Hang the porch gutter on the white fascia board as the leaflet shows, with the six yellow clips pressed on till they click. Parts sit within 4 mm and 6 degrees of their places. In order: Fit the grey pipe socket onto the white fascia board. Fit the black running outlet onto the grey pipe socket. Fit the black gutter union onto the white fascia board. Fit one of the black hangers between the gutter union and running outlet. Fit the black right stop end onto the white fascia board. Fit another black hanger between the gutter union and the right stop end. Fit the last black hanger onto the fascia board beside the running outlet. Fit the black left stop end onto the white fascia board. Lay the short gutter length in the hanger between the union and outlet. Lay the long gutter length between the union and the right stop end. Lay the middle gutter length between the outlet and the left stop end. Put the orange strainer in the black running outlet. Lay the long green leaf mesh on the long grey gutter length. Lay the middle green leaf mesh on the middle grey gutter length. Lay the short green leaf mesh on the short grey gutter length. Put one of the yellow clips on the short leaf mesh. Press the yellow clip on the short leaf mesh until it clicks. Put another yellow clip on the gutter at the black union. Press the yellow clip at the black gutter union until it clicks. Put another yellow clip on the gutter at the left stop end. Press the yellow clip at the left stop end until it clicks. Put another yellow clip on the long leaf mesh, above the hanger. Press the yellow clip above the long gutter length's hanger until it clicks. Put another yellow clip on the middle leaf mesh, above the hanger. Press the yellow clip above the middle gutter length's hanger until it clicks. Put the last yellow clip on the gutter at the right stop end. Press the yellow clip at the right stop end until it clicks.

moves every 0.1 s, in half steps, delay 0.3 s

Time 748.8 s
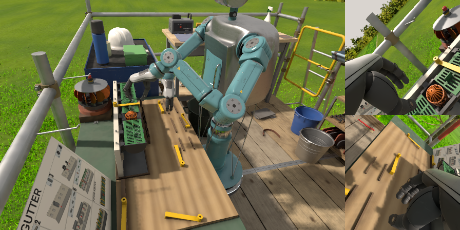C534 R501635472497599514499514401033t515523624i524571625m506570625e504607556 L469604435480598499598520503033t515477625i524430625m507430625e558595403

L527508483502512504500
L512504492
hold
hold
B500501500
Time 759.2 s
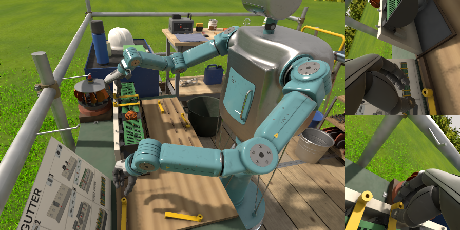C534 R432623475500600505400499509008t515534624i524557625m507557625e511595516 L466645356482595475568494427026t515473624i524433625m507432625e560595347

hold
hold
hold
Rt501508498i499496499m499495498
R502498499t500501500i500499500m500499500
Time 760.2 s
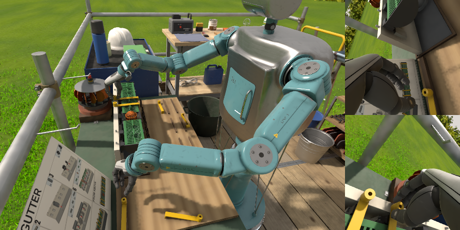C534 R432626475501600505400500509012t515532624i524559625m507559626e511596516 L466645355482595475568494427026t515473624i524433625m507432625e560595347

R500488500m500508499
R500472500m500506499
R496462502t501499500i500501500m500501500
R482474504496500500500
R469496504492500502500
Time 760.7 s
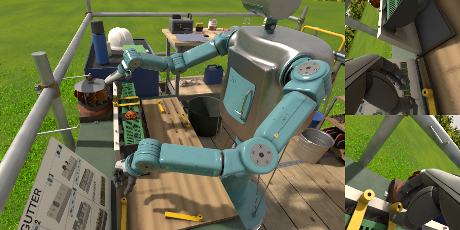C534 R433624475501600505400500509025t514527624i524566625m506568625e511596516 L466645355482595475568494427026t515473624i524433625m507432625e560595347

R475504503492500502500m500499500
R490502502
hold
hold
hold
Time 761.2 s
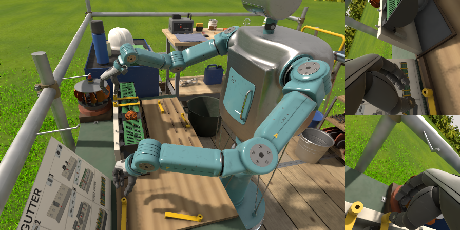C534 R428620475500600500400500509025t515527624i524566625m506567625e509592514 L466645355482595475568494427026t515473624i524433625m507432625e560595347

R517496499506500499500
R531494496511500499500
R524504495508500498500
R508516498
R500526500
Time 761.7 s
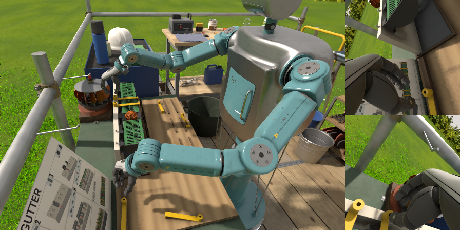C534 R430619475500600503400500509025t515527624i524566625m506567625e509593515 L466645355482595475568494427026t515473624i524433625m507432625e560595347

R500528500
R500522500
R499516498
hold
hold
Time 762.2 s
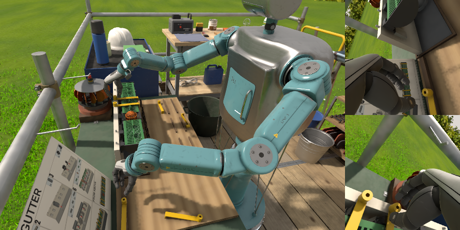C534 R432624475501600505400501509025t515527624i524566625m506567625e511596515 L466645355482595475568494427026t515473624i524433625m507432625e560595347

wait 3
R501502502t500504500i500495500m500496500
hold
Rt500504500i500495500m500495500
Rt500504500i500495500m500495500
Rt500504500i500495500m500495500
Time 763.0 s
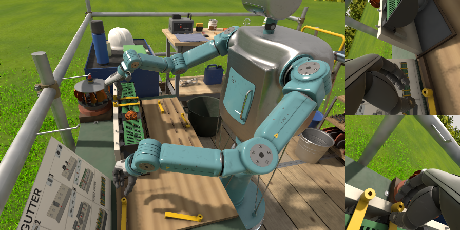C534 R432626475501600505400501509021t515528624i524564626m506565625e511596515 L466645355482595475568494427026t515473624i524433625m507432625e560595347

Rt500504500i500494500m500495500
Rt500499500i499499500m500495500
Rt500505499i499497499m500498499
Rt501512496i498495497m500497497
hold
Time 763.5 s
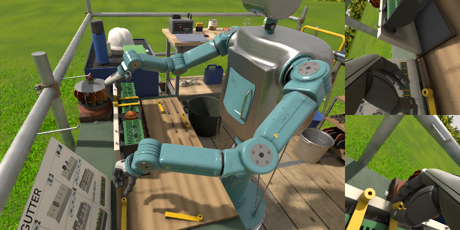C534 R432626475501600505400500509011t515532625i525558626m506559626e511596515 L466645355482595475568494427026t515473624i524433625m507432625e560595347

Ri499495498m500496498
Ri499493498m499495498
Rm499494498
R500500500501504502500t501511497i499492498
R500500500501510502500
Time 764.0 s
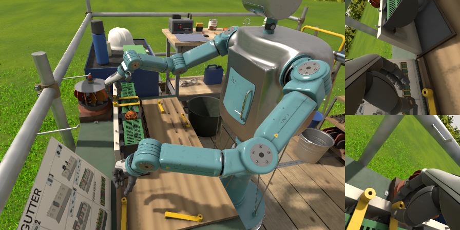C534 R432626475501600505400501509009t516534624i524558625m507559625e511596515 L466645355482595475568494427026t515473624i524433625m507432625e560595347

R500500500500512500500
Rt501512496
hold
Rt501513496i498493497
Rm500494498
